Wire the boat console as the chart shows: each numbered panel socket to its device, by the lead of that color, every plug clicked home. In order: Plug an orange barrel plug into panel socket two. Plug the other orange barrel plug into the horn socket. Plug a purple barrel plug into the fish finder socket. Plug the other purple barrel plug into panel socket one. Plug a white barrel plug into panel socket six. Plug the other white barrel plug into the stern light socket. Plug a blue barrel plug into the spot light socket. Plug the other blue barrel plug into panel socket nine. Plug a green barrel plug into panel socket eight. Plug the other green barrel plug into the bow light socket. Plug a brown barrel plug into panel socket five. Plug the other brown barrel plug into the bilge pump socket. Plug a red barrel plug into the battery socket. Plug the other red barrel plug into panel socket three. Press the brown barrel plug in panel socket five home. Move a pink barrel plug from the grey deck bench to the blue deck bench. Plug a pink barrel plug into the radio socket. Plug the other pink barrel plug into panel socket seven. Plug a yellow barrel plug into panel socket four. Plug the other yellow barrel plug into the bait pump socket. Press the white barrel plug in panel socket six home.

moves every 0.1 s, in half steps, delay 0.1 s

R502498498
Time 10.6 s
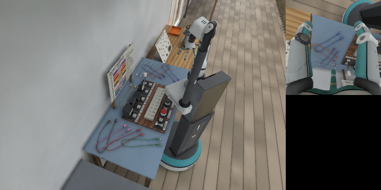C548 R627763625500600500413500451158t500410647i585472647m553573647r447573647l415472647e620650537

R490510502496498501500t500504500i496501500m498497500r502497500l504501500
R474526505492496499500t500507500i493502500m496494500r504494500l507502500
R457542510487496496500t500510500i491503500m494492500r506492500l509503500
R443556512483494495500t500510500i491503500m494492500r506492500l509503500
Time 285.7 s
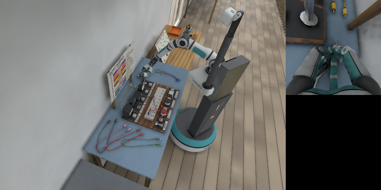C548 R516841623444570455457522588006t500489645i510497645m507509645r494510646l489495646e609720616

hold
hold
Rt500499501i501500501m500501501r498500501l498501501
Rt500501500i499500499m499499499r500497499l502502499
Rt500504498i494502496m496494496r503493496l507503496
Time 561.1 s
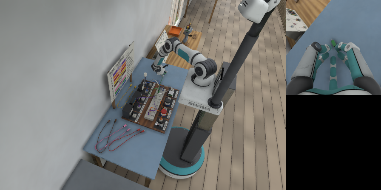C548 R574831631545571555461570441026t500479647i520493647m512517646r487517646l480493647e569695560

hold
hold
hold
hold
R515502514t500499500i502500500m501502500r499502500l498500500
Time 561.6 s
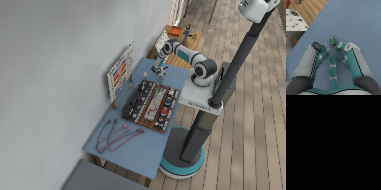C548 R573834631543570557459572444026t500479647i520493647m512517646r487517646l480493647e569697560

R529508527502498500500t500498500m502502500
R534516532
R530520531
R520520521500500500500
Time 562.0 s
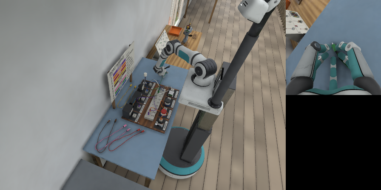C548 R580837638543569558459572444030t500477647i522493647m514519646r486519646l478493647e574702562

R510516508t500502500i498500500m499499500r501499500l502500500
R502510502t500506500i495501500m497496500r503496500l506502500
R502506498t500509500i492503500m495493500r505494500l509503500
R502504498t500506500i490503500m494493501r506493501l506502500
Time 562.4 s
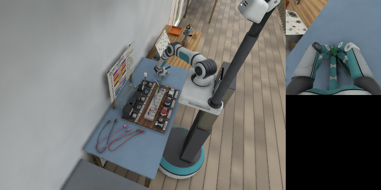C548 R581840639543569558459572444023t500481647i519494647m512515646r488516646l481494647e576705562

R502502498t500506499i495502499m497497500r503497500l506502499
R500500498t500503499i497501499m497498499r501500499l503501499
Rt500503498i496501497m496497497r503498497l505502497
R499498496t500504498i493502496m494495496r505495496l507502496
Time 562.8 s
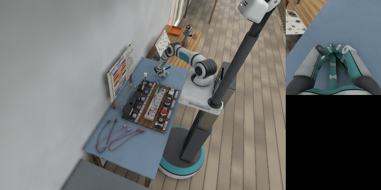C548 R581841639543569558459572444012t500487646i513496646m510511647r490511646l487496646e576706562

R499498496m494495496
Rt500501500i498501499m496498498r504498499l502501499
Rt500502499i496501498m495497497r505497498l504501498
Rt500503498i495502497m495496496r506495497l505502497
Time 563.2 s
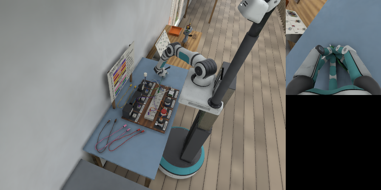C548 R580841639543569558459572444010t500488646i511496645m509510646r490510646l489497645e575706562

hold
hold
hold
hold
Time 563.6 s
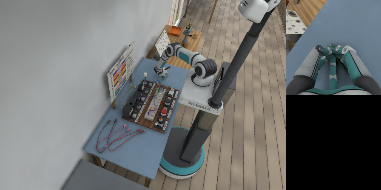C548 R580841639543569558459572444009t500489645i510497645m509509645r491510646l490497645e575706562

R499496496
hold
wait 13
R502494498
R502492498
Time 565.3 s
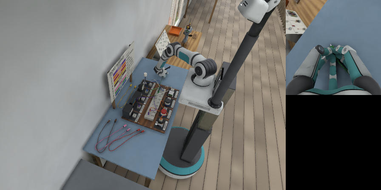C548 R580841638543569558459572444009t500489645i510497645m509509645r491510646l490497645e575706562

R502486500
R500482498498502500500
R496480499492514501500
R488478500485528505500
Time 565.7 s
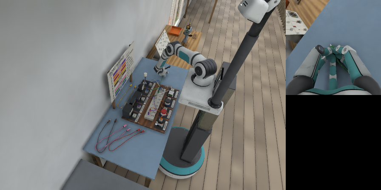C548 R580838638544570556458571444009t500489645i510497645m509509645r491510646l490497645e575703562

R484478501477534510500
R486480501473534517500
R490482500470534524500
R493482497467532532500
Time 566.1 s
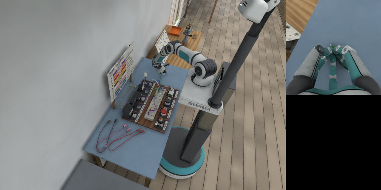C548 R577835638548580535441559445009t500489645i510497645m509509645r491510646l490497645e576702563

R497484496468530538500
R500484498469530544500
R504488497471528550500
R508490497473526554500
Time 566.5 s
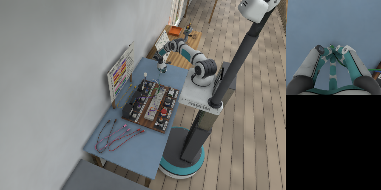C548 R575832637528596505417527452009t500489645i510497645m509509645r491510646l490497645e584700567

R513494494478526557500
R517498493483526560500
R519504490488528559500
R520508488492530558500
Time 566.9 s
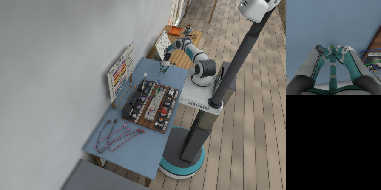C548 R576831636480597486407477471009t500489645i510497645m509509645r491510646l490497645e603700572

R522510486497532560500
R522512486502530555500
R514510489502520532500
R505502493500508512500
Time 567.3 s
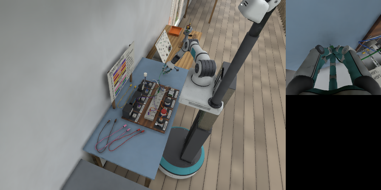C548 R579833634442581493419442491009t500489645i510497645m509509645r491510646l490497645e616705573

Rm495496497
R501500496
hold
hold
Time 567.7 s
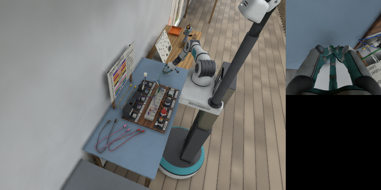C548 R579834634440580494421440492009t500489645i510497645m509509645r491510646l490497645e617705573

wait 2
R501498496
hold
R502498498
hold
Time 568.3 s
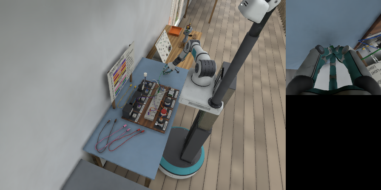C548 R579834633440580494421440492009t500489645i510497645m509509645r491510646l490497645e617705573

hold
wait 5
R506510499498500513500
R512520500498500521500
R514518499i496501498r505496497
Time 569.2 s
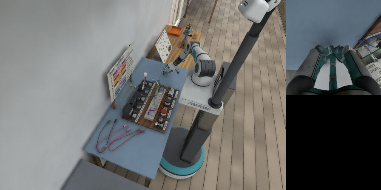C548 R580836633436576493424435493009t500489645i510497645m509509645r491510646l490497645e618708572

R512508500500500502500m495496498l504501498
R510506498502500491500t500501500i498501499m496497498r504498498l502501499
R506504499503500481500t500498501i501499501m498499500r502499500l499499501
R502502498502500467500t500497502i503498502m499500500r501500500l497498502
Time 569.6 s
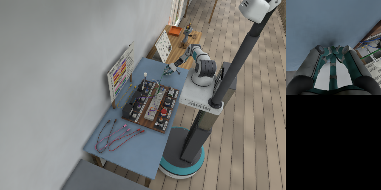C548 R582837634436577494424436492012t500489645i510497645m510512647r491512647l490497645e620713571

R499498496504500457500t500497501l497498501
R495494495505500450500i502499501
R493494495503500451500m497497498
R493494495503500451500r503498498
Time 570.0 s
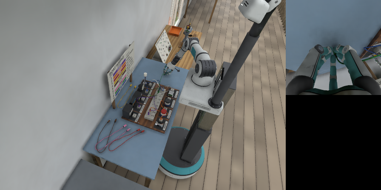C548 R583836634466594496406466491016t500486646i513495647m511513648r490513647l487495646e609697573

R493494495505500448500m496497498
R491494496505500450500m495498498
R489494496505500450500m494498498r504499499
R491496496505500450500m493498498
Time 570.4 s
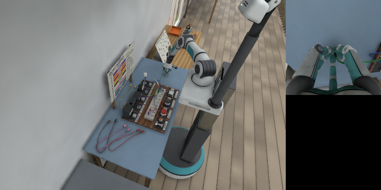C548 R583835634497600499401497490015t500485647i513495647m512512647r489512647l487495646e600693572

R491496498505500452500
R496498499504500469500m492498497r505499498
R500500498m492499497r506499498
Rm491500497r507499498
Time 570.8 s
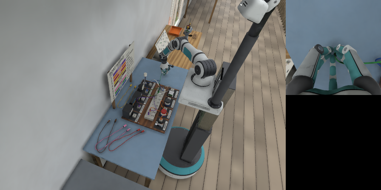C548 R582834634523597502403524490014t500485646i513495647m511510647r489512647l487495646e589697569

hold
Rr508499498
Rm491501498
Rt500502500i498501500m493500499r507499498l501501500
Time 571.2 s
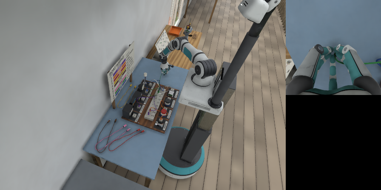C548 R582834634524597502403524491014t500485646i513495647m511510647r489511647l487495646e589697569

R499502496t500501500i498501499m496500499r504499499
R497504494501498504500t500504498i493502496m494496496r507495496l506502497
R493504495499498508500t500506496i490503494m492493494r509492494l509503495
R493502495498500513500t500506497m491494495
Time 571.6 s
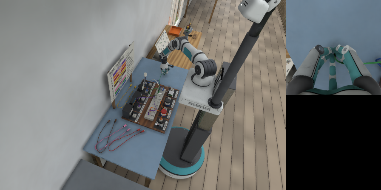C548 R581834634521598502403521490010t500488645i510496645m511508646r489509646l490496645e589696569

R493502495499500514500
R495502495499500516500i493503496
R495504495499500516500
R495502497499500514500
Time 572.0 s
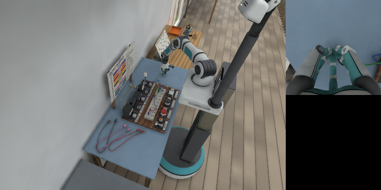C548 R579835634511599501401511490006t500489645i510496645m506508645r493509645l491497645e591695570

R497498496499500508500
R500496498501500504500t500500502i501500502m501501502r500500502l499500502
Rt500501500i499501500m500499500r501499500l501500500
Rt500502499i497501498m498497498r502497498l503501499
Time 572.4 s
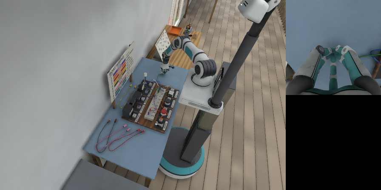C548 R578835634505600501401505490008t500488647i511496646m507510646r493510647l489496646e593694570

Rt500498500i502500500m501501500r500501500l498499500
R502494498t500495500i505498500m503505500r497504500l494498500
R502488498t500492500i508498500m505507500r495507500l491497500
R502482498t500492500i508498500m505507500
R500476498l495498501
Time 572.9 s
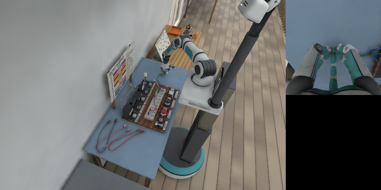C548 R578834634505600501401505490019t500482646i516495646m510514646r490514646l483494646e593693570

R500468498m502502501
R502466498
R502478498l499500500
hold
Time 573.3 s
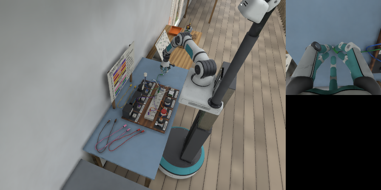C548 R578828634505600501401505490027t500478647i521494646m513517647r488517646l480493647e593687570

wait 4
R500496498
hold
hold
hold
B503498500
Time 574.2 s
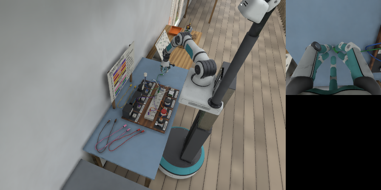C548 R578828634505600501401505490027t500478647i521494646m513517647r488517646l479493646e593687570

B512492500
B523484499
B530479499
B529479499
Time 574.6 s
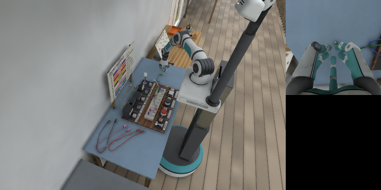C548 R574827640505600501401505490027t500478647i521494646m513517647r488517646l479493646e589687575

B520485500
B508494500
hold
hold
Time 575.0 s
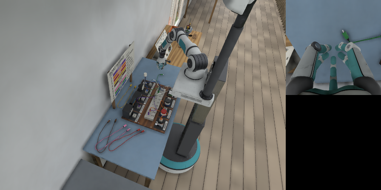C548 R570827648505600501401505490027t500478647i521494646m513517647r488517646l479493646e584686585

hold
hold
hold
hold
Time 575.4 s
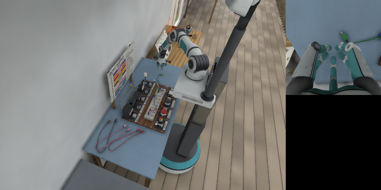C548 R570828648505600501401505490027t500478647i521494646m513517647r488517646l479493646e584687584

hold
hold
hold
R484500481493498483500
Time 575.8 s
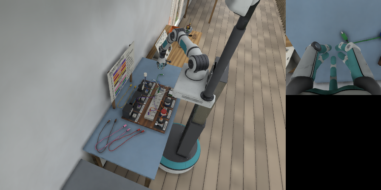C548 R570828648505600501401505490027t500478647i521494646m513517647r488517646l479493646e584687585

R467502463487496464500
R462502460491496453500
R467502463499498449500
R472506467507498448500
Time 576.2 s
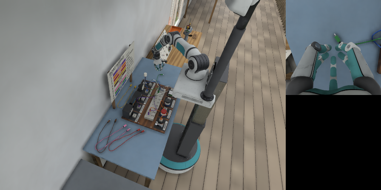C548 R564828641532595495406531487027t500478647i521494646m513517647r488517646l479493646e574693581

R474512468513498451500
R481524473517498460500
R486532480515498471500
R494522489509498484500
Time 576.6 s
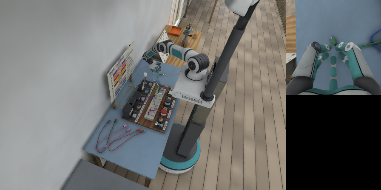C548 R559833636563578505423563491027t500478647i521494646m513517647r488517646l479493646e561713571

hold
hold
hold
hold
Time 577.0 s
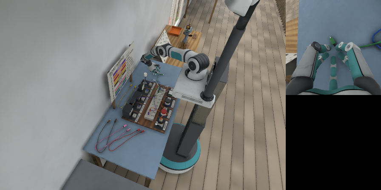C548 R559834635564576507424565492027t500478647i521494646m513517647r488517646l479493646e560715570

R520502498t500498500i502499500m501502500r498502500l498499500
R540508499
R549516499
R542520498500500502500
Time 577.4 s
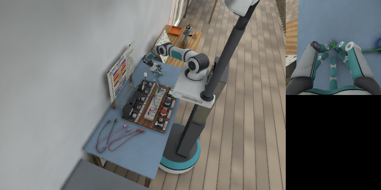C548 R565835635564576507424565492030t500477647i522493646m514519647r486518646l478493646e562714571

R530520497
R514516497t500502500i499500500m499498500r501499500l501501500
R506512497t500505500i496501500m497495500r503496500l505502500
R502508500t500508500i492502500m495493500r505494500l508503500
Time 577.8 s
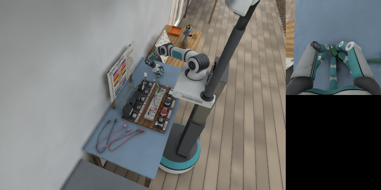C548 R570840635564577507424564492027t500478647i521493646m513517647r487517646l479493647e565716572

R502506498t500510500i490503500m495494500r506492500l510503500
Rt500505500i495502500r503497501l505502500
R500500498t500505500i495502500m500502500r499503500l505502500
Rt500502499i497501498m496498498r503499498l503501498
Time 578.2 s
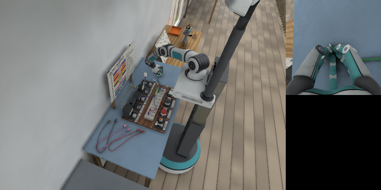C548 R570841635564577507424564492012t500487647i514496647m510511647r490511647l487496647e565717572

R500500498t500506497i492503496m493494496r507494496l508503496
R498498498i492503495m492492495r508492496l508502495
Rt500505497i493502496
R500498498t500504498m493494496
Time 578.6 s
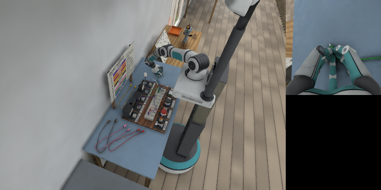C548 R569841635564577507424564492007t500490645i511496645m509509646r491508646l490498645e565718572

Rl506501497
hold
hold
hold
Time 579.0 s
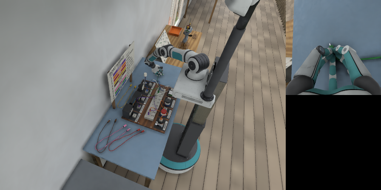C548 R569841635564577507424564492007t500490646i511496645m509509646r491508646l490497645e565718572

R502494498
R502490498
R502486498i495502497m494495496r506496496l505501497
R502482500498502502500
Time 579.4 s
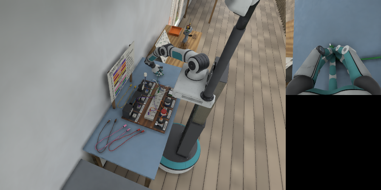C548 R569840635564577507424564492007t500490646i511496645m509509646r491508646l490497645e564717572

R500476502483504517500
R501472504466506535500i494502497m493494496r507495496l506502497
R501472506462506546500
R503476504465504551500
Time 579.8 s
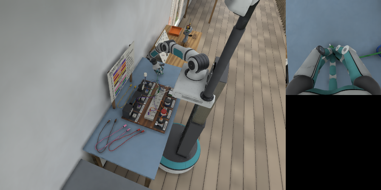C548 R569836636550586491414548485008t500490646i511496645m509509646r491509646l490497645e568710576

R503480504469502554500m493494495
R504484501476500555500r507494495
R506488499482500558500
R508488497487502561500
